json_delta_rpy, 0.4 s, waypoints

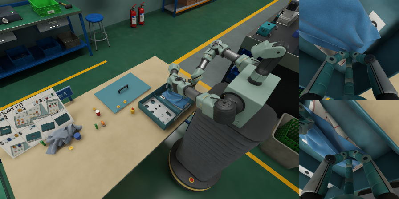R 396 -87 59, 14 14 -98, -98 -14 -16, 0, tips 0 -7 148, 6 2 149, -8 4 149. L 542 -80 35, -7 3 -100, 39 92 0, 0, tips 0 10 148, 6 -5 148, -5 -3 148. Base. Camera 18 794 1062, 42 -48 -77, -70 -71 5

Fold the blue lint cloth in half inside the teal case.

{"right": {"position": {"x": -0.9, "y": -5.7, "z": -1.6}, "rotation": {"roll": -1.5, "pitch": 0.2, "yaw": -6.1}, "grip": 0.06, "thumb": {"thumb_x": 0.0, "thumb_y": 14.6, "thumb_z": -8.3}, "index": {"index_x": -19.0, "index_y": -9.5, "index_z": -12.4}, "middle": {"middle_x": 20.3, "middle_y": -11.4, "middle_z": -12.7}}, "left": {"position": {"x": 0.6, "y": -4.3, "z": -0.7}, "rotation": {"roll": -1.8, "pitch": -0.8, "yaw": 0.6}, "grip": 0.04, "thumb": {"thumb_x": 0.0, "thumb_y": -15.6, "thumb_z": -8.0}, "index": {"index_x": -16.7, "index_y": 11.1, "index_z": -11.7}, "middle": {"middle_x": 16.8, "middle_y": 9.9, "middle_z": -11.7}}}
